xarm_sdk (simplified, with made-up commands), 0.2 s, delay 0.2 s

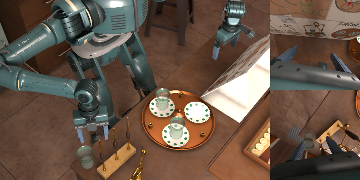R 367 -371 124, 15 -9 -98, 50 86 0, 73. L 378 302 131, -1 1 -100, 0 -100 -1, 110. Base. Camera 937 -657 1119, -49 41 -77, 64 76 -1
right.set_servo_cartesian([367.1, -370.8, 124.5, -180.0, 10.1, 149.8])
right.set_gripper_position(561)
left.set_servo_cartesian([377.8, 301.8, 131.3, -179.6, 0.4, -0.1])
left.set_gripper_position(850)
base.move(0.0, 0.0, 0.0)

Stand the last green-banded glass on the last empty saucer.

right.set_servo_cartesian([379.5, -420.0, 122.5, -179.7, 10.3, 149.8])
left.set_servo_cartesian([377.9, 301.9, 131.3, -179.5, 0.4, -0.1])
base.move(-0.3, 0.1, 0.0)
